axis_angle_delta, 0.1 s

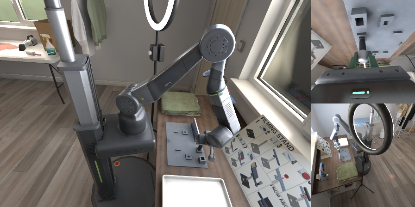R 436 -123 90, 13 55 -82, -98 22 0, 29. Base. Camera 32 -608 743, 19 79 -59, 98 -19 6

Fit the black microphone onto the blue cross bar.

position: 0.0 0.0 0.1; rotation: 0.08 -0.98 0.16 0.1; gripper: 0.0
base: 0.0 0.0 0.0
